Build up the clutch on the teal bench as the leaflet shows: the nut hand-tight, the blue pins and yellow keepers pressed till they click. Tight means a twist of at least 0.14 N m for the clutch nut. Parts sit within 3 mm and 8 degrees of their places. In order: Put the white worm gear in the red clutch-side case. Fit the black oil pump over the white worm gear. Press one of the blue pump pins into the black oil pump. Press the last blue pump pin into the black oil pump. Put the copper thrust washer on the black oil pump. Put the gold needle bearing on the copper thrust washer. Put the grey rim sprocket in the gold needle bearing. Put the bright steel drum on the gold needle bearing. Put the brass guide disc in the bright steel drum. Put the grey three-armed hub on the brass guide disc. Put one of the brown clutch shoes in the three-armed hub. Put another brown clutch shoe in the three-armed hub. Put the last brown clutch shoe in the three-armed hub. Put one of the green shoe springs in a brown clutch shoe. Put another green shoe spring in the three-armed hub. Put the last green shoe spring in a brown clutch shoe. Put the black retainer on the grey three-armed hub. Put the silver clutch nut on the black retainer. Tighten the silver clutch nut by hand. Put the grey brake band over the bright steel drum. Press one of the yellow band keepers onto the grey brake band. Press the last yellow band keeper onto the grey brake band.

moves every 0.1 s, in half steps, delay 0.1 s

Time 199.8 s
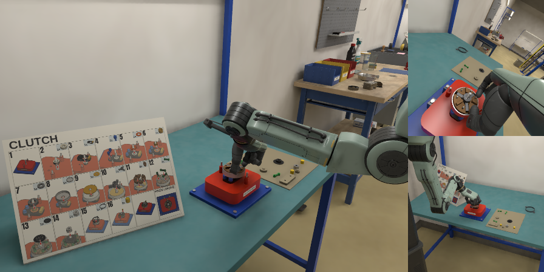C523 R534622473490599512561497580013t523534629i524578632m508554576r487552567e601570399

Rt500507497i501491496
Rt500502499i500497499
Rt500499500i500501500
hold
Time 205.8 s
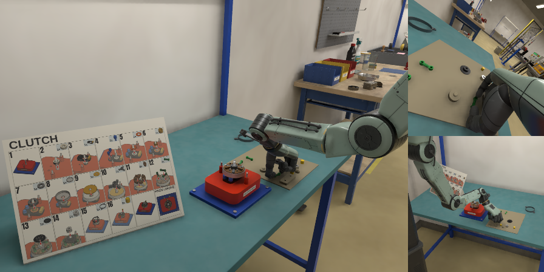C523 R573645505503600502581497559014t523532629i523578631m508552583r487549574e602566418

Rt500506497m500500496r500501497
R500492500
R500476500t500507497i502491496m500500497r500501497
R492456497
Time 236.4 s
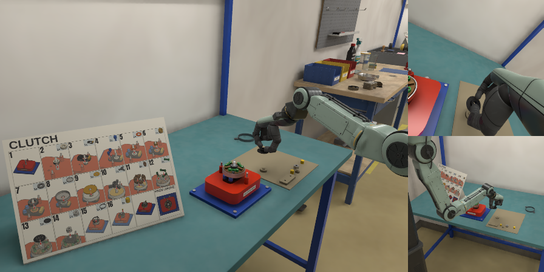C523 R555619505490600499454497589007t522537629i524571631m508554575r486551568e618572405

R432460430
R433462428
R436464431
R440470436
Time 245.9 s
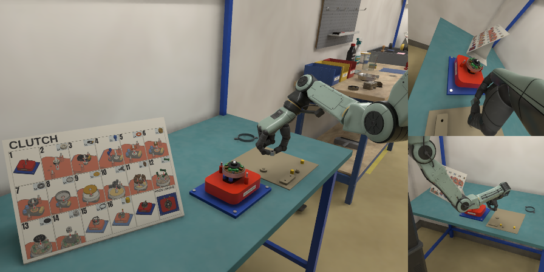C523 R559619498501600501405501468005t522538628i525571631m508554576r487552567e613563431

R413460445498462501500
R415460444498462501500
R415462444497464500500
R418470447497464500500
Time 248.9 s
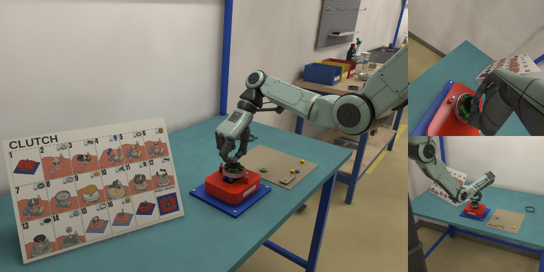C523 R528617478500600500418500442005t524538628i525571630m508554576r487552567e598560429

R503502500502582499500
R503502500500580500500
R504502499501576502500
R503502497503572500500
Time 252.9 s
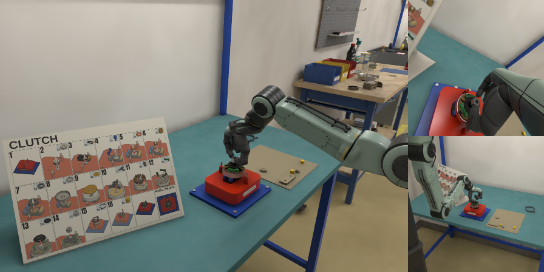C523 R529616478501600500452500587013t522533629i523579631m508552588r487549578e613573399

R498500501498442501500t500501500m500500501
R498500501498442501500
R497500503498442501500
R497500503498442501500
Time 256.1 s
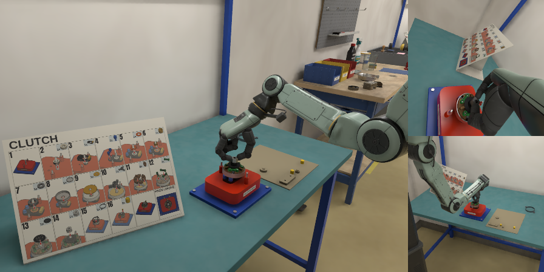C523 R528616478500600500400500504006t522538628i524572631m508553576r487550568e609569413

R502500499500568500500
R502500499502564499500
R502500499503560500500
R502500499501560502500
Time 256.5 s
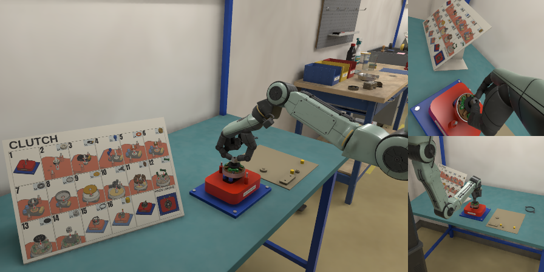C523 R529616478500600500414500551006t522538628i524572631m508554576r487551568e613572403

R500500497500560500500
R500500497502558499500
R500500497502558499500
R500500497502560499500
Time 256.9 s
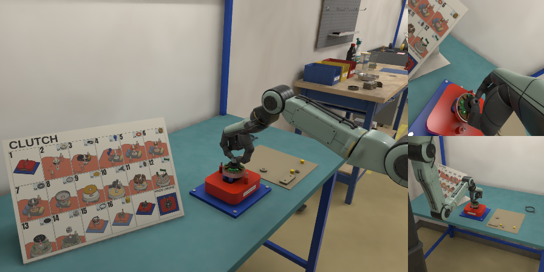C523 R529617478500600500440500580006t522538628i524572631m508554576r487551568e614573399

R500500497500562500500
R500500497500562500500
R499500498500564497500
R499500498500568497500
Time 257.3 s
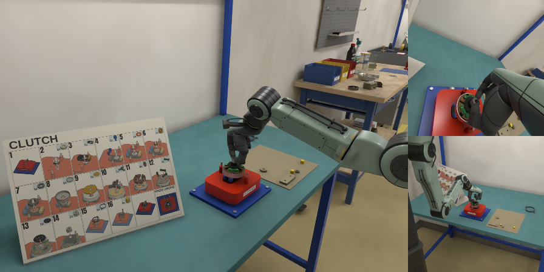C523 R530617477500600500490500600006t522538628i524572631m508554576r487551568e608572399

R497500497500572500500
R497500497500578500500
R497500497499582498500
R497500497499584498500
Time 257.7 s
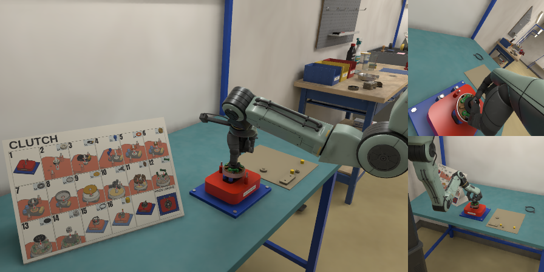C523 R530617477499600500540500592006t522538628i524572631m508554576r487551568e598569403

R496500498500584497500
R496498498497578497500
R497498500499552498500
R498498501499520498500
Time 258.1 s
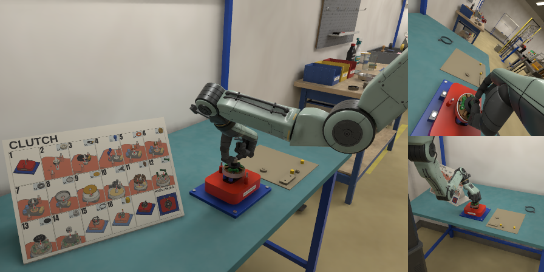C523 R530617476499600500584500554006t521538628i524572631m508554576r487551568e582560412

hold
hold
R498500501500496500500t501506498i501494497
R498500501500488500500t500501500i500499500
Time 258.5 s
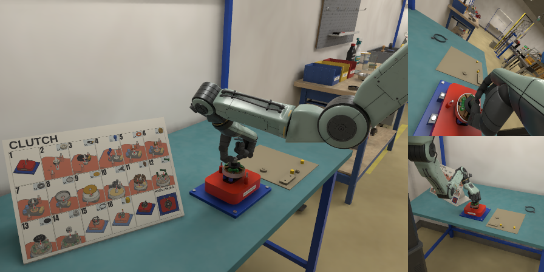C523 R530617476500600500586500551006t522538628i524572631m508554576r487551568e580558413

R500500503500460500500t500499500i500501500
R500502503500432500500
R501502502500420500500t500499500i500501500
R504500502500418500500t500498500i500501500
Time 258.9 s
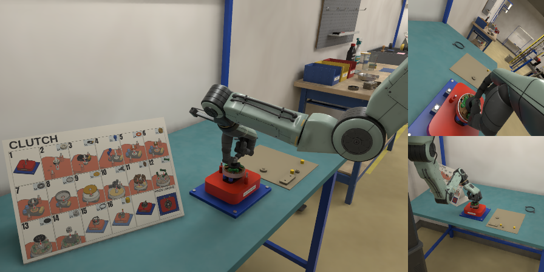C523 R529617477500600500556500583008t522537628i524573631m508554576r487551568e590565407

R504500502500420500500t500495500i500504499
R501502502501424502500t500495499i500504499
R500502503501426502500t500496500
R500500503501430502500t500501500i499502500m500499506r500498505
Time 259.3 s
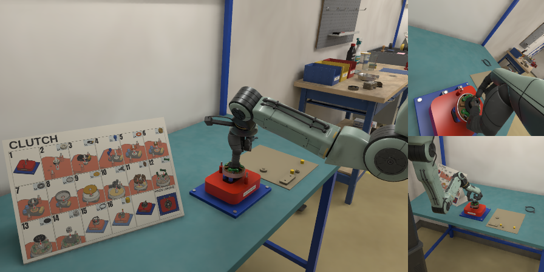C523 R530617477501600500499500600016t521531628i524577630m508554576r487551568e605571400

R500500503500436503500m500498509r500497508
R500500500500438503500t501503500m500498509r500497508
R500502500500438503500m500500507r500499507
R498502501500440503500m500500505
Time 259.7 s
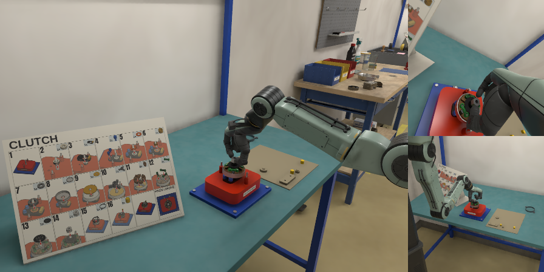C523 R529617478500600500452500588013t522534628i523579631m508552586r487548577e613573399

R498500501500442500500
R498500501500442500500
R498500501498442501500t500500501r500500501
R498500501498442501500
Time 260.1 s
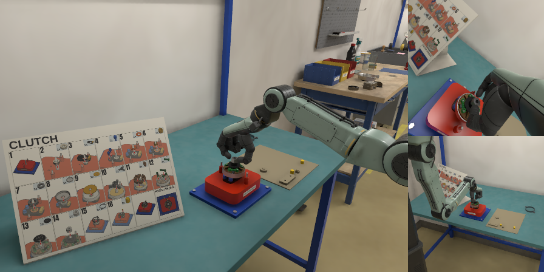C523 R529617478501600500422500563012t522534628i523579631m508552589r487548579e614573400

R498500501498440501500
R498500501498438501500
R497500500498438501500
R497500500497434500500
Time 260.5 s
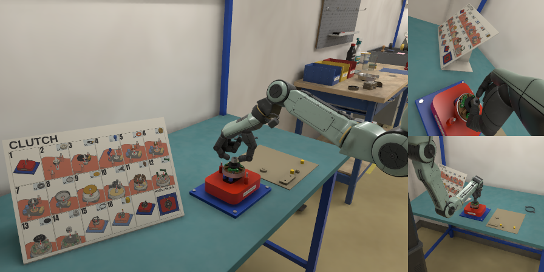C523 R528617478500600501401500515012t522534629i523579631m508552589r487548580e610570410

R499500498497426500500
R499500498497422500500t500502500i500498500m500500501
R497500500499420498500t500505500i501495500
R497500497499418498500
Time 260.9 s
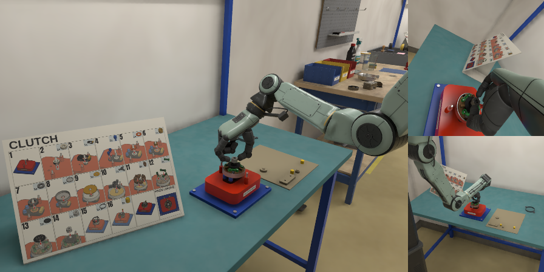C523 R528617478500600501407500464011t522535629i523578631m508552589r487548580e605566420

R497498497497436500500i501495500
R497498497497460500500t500497499i500495500
R500498497499486498500t500497499i500495500
R502498499499508498500t500502498i500498498m500500499r500500499
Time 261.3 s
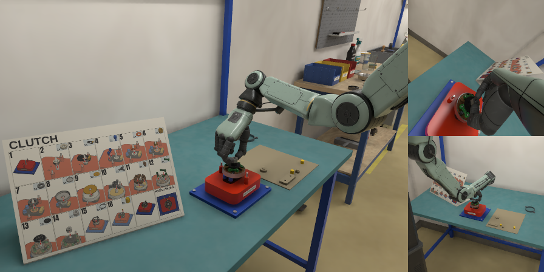C523 R527617477499600500429499430007t522536629i524572631m508552590r487548580e596557432

R503500500499540498500t500507498i501495497m500500497r500500497
R504502502500570500500t501510496i502493495m500499496r500500496
R504500502500580500500t501508497m500500496r500500496
R503500500500580500500t501509497i501491496m500500496r500500496
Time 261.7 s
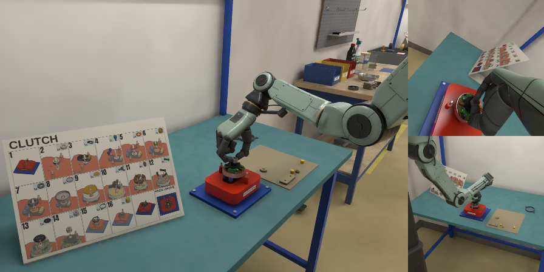C523 R528617478500600500406500467004t522538628i525572630m508552586r487548576e603564422

R503500500500578500500m500500496r500500497
R503500497500572500500m500500496r500500497
R502500499503568500500m500500496r500501497
R502502499503568500500
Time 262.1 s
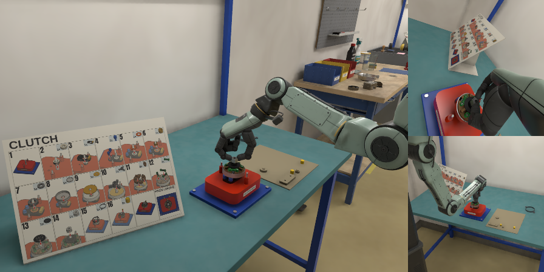C523 R528617478500600499403500523004t521538628i524571631m508552581r487549572e611571409

R503500497500564500500t502509497m500500496r500501497
R502500499500560500500
R502502499502558499500
R500500497502558499500m500502499r500502498
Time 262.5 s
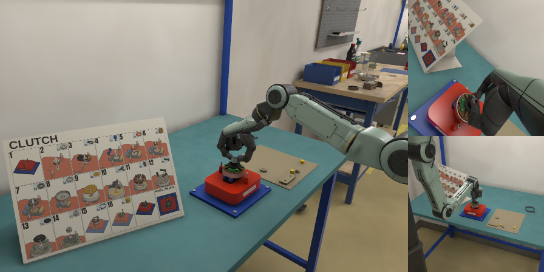C523 R529617478500600499424500565004t522538628i524571631m508552577r487550569e614573401

R500502497502560499500
R500502497502560499500
R500500497500560500500
R500502497500560500500
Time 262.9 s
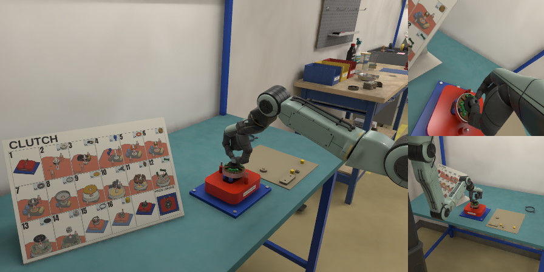C523 R530617478500600500455500589005t522538628i524571631m508554576r487551567e613573399

R499502498502562499500
R499500496500566497500
R497500497499570498500
R497502497499574498500
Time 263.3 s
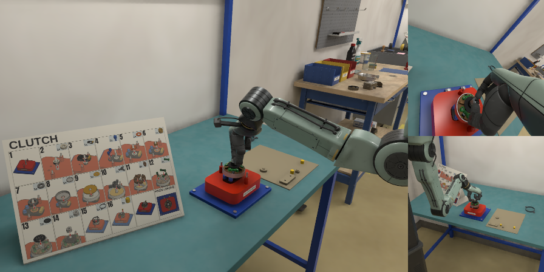C523 R530617477499600500509500600005t522538628i524571631m508554576r487551567e604571401

R497502497500580497500
R497500497500582497500
R496500498499582498500
R496500498499582498500
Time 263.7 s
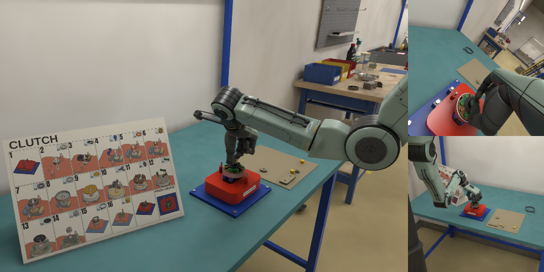C523 R530617476499600500565500576005t522538628i524571631m508554576r487551567e588564408

R497500500499572498500
R497500500499540498500
R498500501499512498500
hold
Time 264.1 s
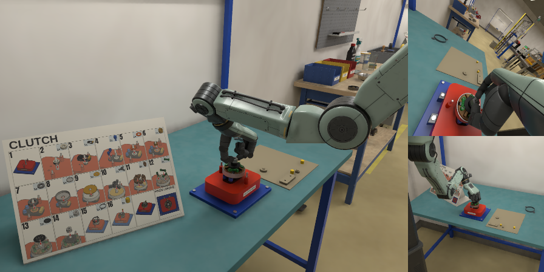C523 R530617476500600500587500550005t521539628i524571631m508554576r487551567e580558413

hold
R498500501500496500500t502506498i501494497
R498502501500486500500t500501499i500498499
R498502504500458500500t500499500i500501500
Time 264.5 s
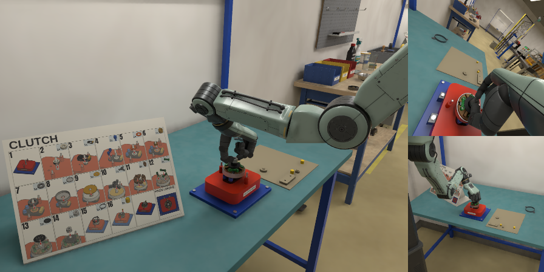C523 R530617476500600500585500552005t522538628i524572631m508554576r487551567e580558413

R501502504500432500500
R503502503500420500500t500499500i500501500
R503500503500418500500t500499500i500501500
R503500503501418502500t500496501i500503499
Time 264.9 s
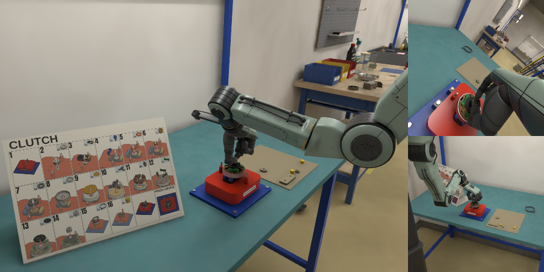C523 R530617477500600499549500587008t522537628i524574631m508554576r487551567e591565407

R503502503501422502500t500494501i499506499m500499505r500498504
R501502502501426502500m500498508r500499506
R500500503501430502500t500499499i500502500m500498509r500499506
R500498503501436502500t500502499m500500507r500499507
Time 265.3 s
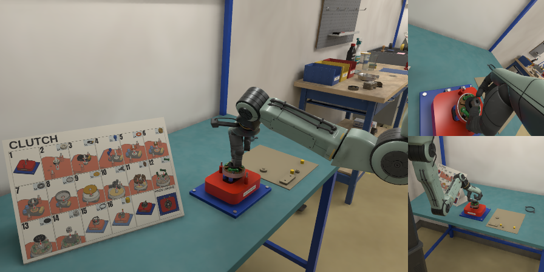C523 R530617477501600500486500599016t522531629i523579630m508552584r487550573e608572400

R498498501501438502500t500503499m500501505r500499506
R500500500500440503500t500502500r500499505
R500500500498442501500m500500502
R498500501500442500500
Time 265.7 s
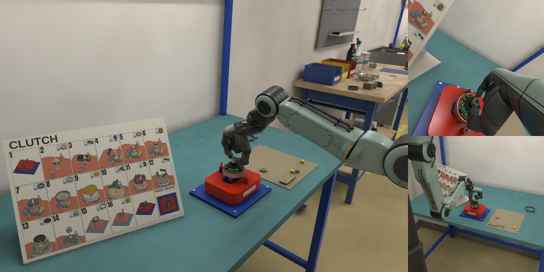C523 R529617477501600500443501582013t522534629i524578630m508553589r487549579e613573399

R497500503501442502500
R498500501500442503500
R498500501498442501500
R498500501498440501500
